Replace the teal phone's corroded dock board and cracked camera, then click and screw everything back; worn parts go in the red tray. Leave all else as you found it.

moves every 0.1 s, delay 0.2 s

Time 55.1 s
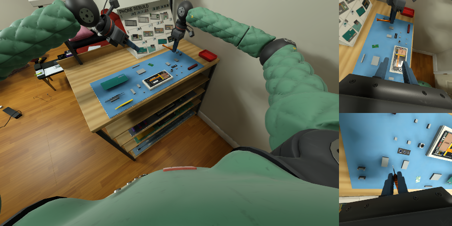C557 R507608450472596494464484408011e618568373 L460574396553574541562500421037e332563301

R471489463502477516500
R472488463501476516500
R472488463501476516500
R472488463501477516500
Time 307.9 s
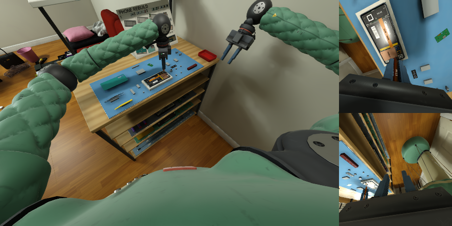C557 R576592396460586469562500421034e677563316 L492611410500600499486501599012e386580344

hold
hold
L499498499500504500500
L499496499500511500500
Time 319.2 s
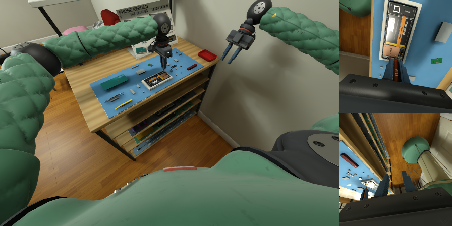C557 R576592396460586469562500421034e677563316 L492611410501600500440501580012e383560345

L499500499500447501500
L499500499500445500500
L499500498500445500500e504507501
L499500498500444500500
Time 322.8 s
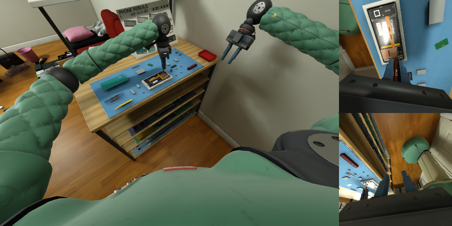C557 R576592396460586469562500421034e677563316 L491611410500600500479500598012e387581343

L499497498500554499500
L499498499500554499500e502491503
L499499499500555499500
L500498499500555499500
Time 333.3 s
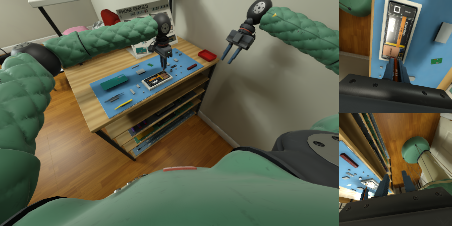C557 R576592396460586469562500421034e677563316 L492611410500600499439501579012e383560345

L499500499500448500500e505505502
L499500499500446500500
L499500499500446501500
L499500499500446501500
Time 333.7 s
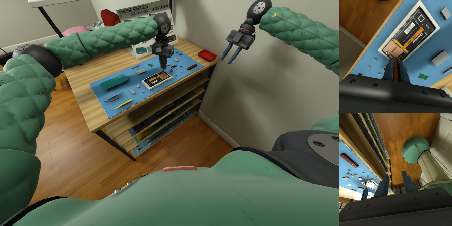C557 R576592396460586469562500421034e677563316 L491610410501600499404501528012e383561345

L499500499500445501500e506506502
L499500498500446501500
L499500498500447501500
L500500498500446500500
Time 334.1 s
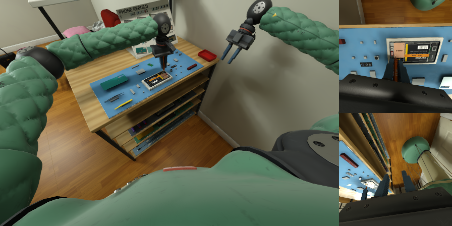C557 R576592396460586469562500421034e677563316 L491611410500600499413500450012e383563345

L500501499500446500500e506507502
L500501499500446500500
L500501498500446500500
L500500498500447500500
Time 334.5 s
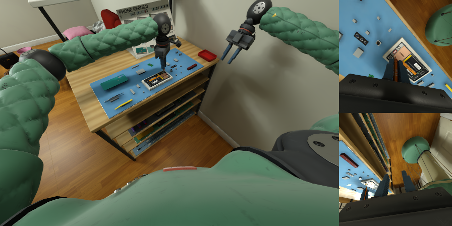C557 R576592396460586469562500421034e677563316 L491610410500600499476499403012e384565345

L500501499500447500500e507509502
L499501499500446500500
L499501498500446500500
L499501498500446500500e507509502
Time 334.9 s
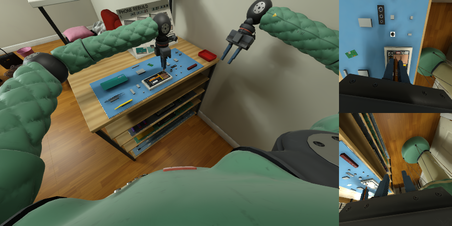C557 R576592396460586469562500421034e677563316 L491611410500600499553499415012e384568345

L500501498499446501500
L500501499499446501500
L500501499500447500500
L500501498500446500500e505511500
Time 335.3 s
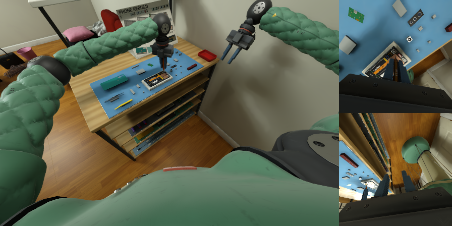C557 R576592396460586469562500421034e677563316 L491611410500600499598500479012e384571344

L499501498500447500500
L499501499500446501500
L500500499500446501500
L500501499500447500500e507510501
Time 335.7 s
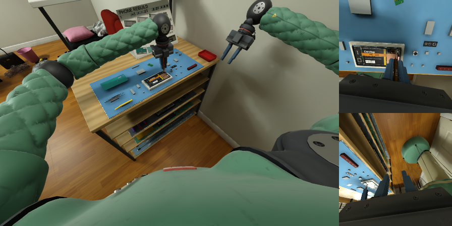C557 R576592396460586469562500421034e677563316 L491611410501600499583500556012e385575344

L499501498500447500500
L499500498500448500500
L499500499500461501500
L499501499500478500500
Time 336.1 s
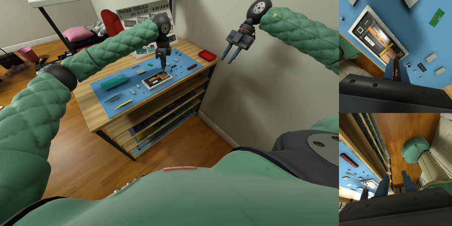C557 R576592396460586469562500421034e677563316 L491611410501600499517501598012e386579344

L499501499500490500500
hold
hold
L500495498500500500500
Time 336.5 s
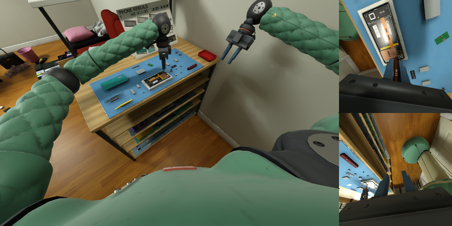C557 R576592396460586469562500421034e677563316 L491611410500600499487501599012e387582343

L500489499500501500500
L502487500500505500500e506490505
L505489501500511500500e505478507
L510493504501520500500e509474509
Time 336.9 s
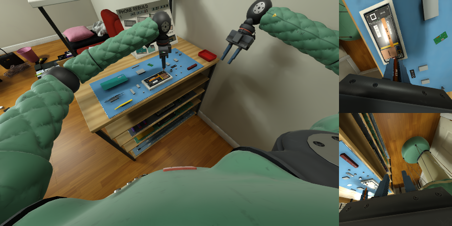C557 R576592396460586469562500421034e677563316 L492608410500600499489501599012e388582344

L515496507501528500500e516481510
L518498507500534499500e521491510
L519499509500538499500e524495510
L520498509501539500500e525493510
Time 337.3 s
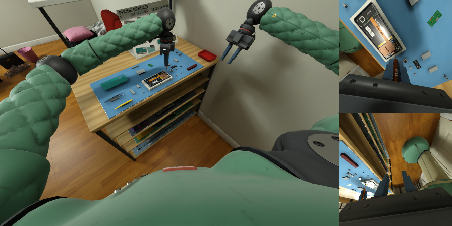C557 R576592396460586469562500421034e677563316 L497607413500600499523501597012e390572347

L520498509501539500500
L520498509501539499500
L520498509500539499500
L521498509500540500500
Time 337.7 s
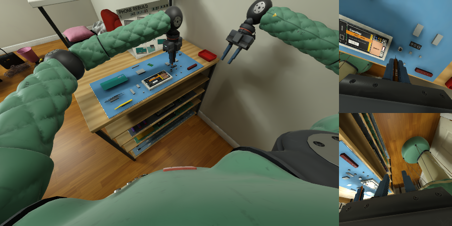C557 R576592396460586469562500421034e677563316 L506606417500600500572500569012e398568350

L520498509501540500500e529491509
L520498509501539500500
L520498510501540500500
L520499509500540500500
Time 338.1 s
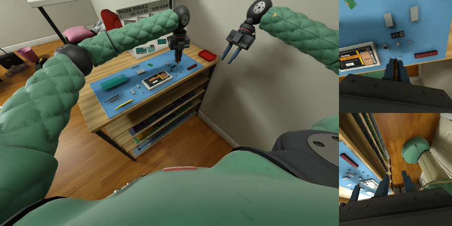C557 R575592396460586469562500421034e677563316 L515606422500600500599500517012e407566353

L520498509500539500500
L520498509501539499500e531495506
L520498509501539499500e530492505
L519498509501539500500
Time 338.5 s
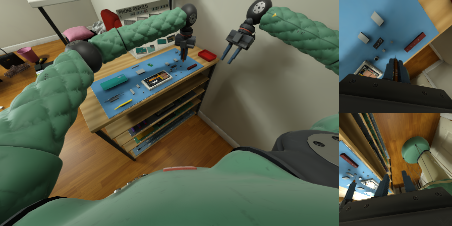C557 R575592396460586469562500421034e677563316 L524607426500600499591500458012e418563356

L521498509500540500500
L520498510500539500500
L520498510501539500500
L520498509501540500500e536497501
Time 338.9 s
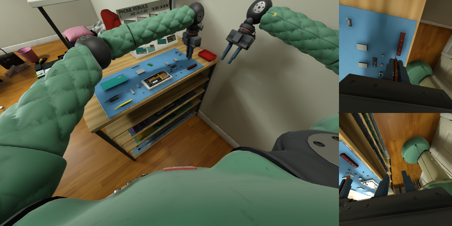C557 R575592396460586469562500421034e676563316 L533606431500600499553499415012e428560357

L519498508501538500500e536495501
L517498508501534499500e533497500
L516498507500531499500
L512499505500524500500
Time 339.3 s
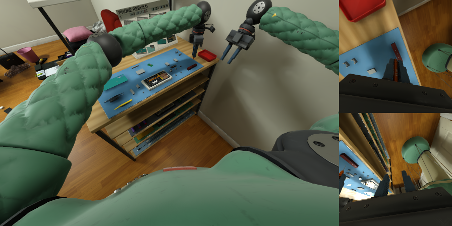C557 R575592396460586469562500421034e676563316 L541606436500600500497500400012e439557358

L508502503501516500500
L504507501501510500500
L501511500
L500509499500501500500
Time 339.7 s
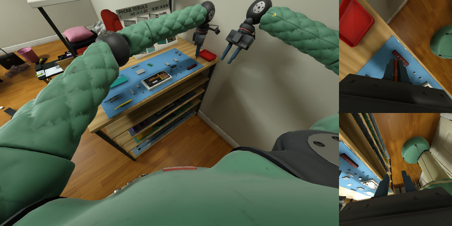C557 R575592396460586469562500421034e676563316 L546608438500600500465500406012e447557358

L499506498
hold
hold
hold
